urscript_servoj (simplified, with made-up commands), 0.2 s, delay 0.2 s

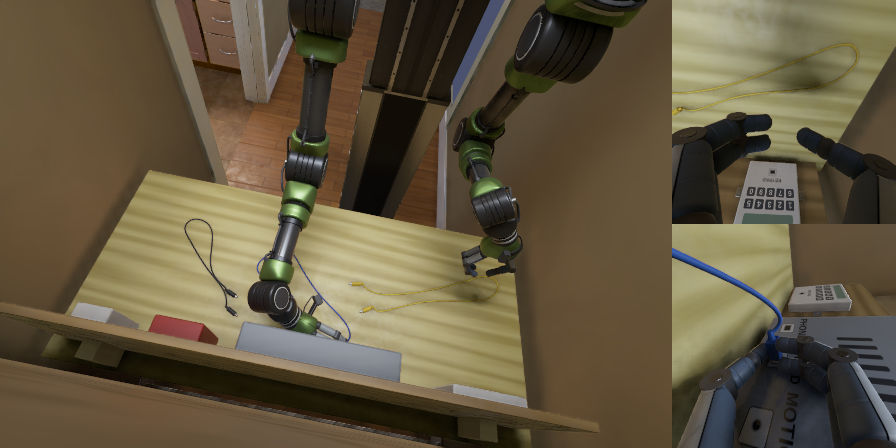R joints 2 11 75 36 -78 -82, 581 -45 71, 27 93 -24, 5 23 97, 6, tips 0 -23 149, 12 0 138, -12 0 136. L joints -4 -24 138 -42 -100 -95, 340 279 148, 24 0 -97, 0 100 0, 24, tips 0 21 130, 12 -20 131, -12 -20 131. Torso joints 692. Base. Camera 744 -123 955, -50 0 -87, -17 98 10
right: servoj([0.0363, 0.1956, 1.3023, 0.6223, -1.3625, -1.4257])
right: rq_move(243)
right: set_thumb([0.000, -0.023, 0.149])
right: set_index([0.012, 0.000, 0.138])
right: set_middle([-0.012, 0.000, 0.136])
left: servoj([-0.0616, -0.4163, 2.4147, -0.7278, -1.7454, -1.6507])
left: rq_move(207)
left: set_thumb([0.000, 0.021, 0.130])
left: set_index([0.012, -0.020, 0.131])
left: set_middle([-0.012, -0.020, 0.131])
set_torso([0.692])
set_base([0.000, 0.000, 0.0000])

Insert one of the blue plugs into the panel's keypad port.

right: servoj([0.0314, 0.2297, 1.2669, 0.6258, -1.3365, -1.4238])
right: rq_move(255)
right: set_thumb([0.000, -0.004, 0.143])
right: set_index([0.012, -0.008, 0.133])
right: set_middle([-0.012, -0.010, 0.136])
left: servoj([-0.0593, -0.4094, 2.4074, -0.7269, -1.7458, -1.6536])
left: rq_move(206)
set_base([0.000, 0.000, -0.0004])
